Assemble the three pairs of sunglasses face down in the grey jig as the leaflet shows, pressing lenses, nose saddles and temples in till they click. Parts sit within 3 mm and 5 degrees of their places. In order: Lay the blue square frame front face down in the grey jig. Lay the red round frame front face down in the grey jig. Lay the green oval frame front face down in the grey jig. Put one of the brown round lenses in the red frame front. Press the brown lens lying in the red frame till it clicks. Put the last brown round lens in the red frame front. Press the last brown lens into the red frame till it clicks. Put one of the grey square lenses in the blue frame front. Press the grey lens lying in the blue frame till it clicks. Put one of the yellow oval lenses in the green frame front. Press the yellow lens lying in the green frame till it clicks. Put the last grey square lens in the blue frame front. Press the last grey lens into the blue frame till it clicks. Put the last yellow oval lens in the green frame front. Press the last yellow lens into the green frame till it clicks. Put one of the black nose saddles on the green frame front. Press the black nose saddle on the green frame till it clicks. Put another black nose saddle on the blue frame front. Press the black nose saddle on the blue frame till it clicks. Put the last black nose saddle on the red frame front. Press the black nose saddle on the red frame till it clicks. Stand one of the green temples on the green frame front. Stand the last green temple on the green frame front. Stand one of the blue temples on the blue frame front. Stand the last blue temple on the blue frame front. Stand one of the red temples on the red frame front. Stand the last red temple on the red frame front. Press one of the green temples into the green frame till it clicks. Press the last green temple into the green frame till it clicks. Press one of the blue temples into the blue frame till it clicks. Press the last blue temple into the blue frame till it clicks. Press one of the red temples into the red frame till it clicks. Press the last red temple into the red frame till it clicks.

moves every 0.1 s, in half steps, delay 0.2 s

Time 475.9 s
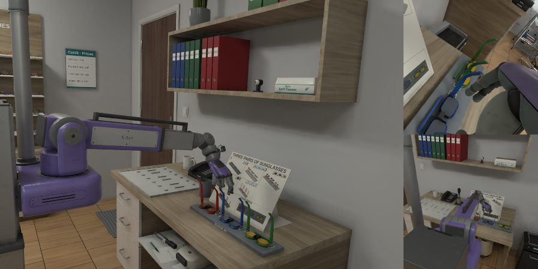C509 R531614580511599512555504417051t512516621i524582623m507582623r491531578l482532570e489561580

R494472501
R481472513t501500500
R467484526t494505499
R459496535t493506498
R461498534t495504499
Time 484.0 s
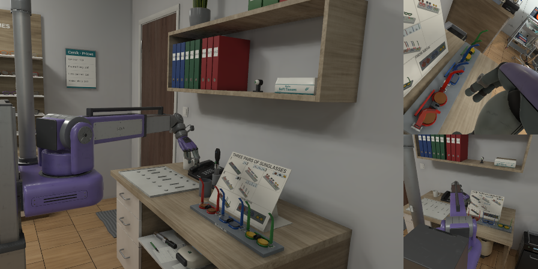C509 R493596623513599509555500416055t515512622i524582623m507582623r491531578l482532570e457546618

done
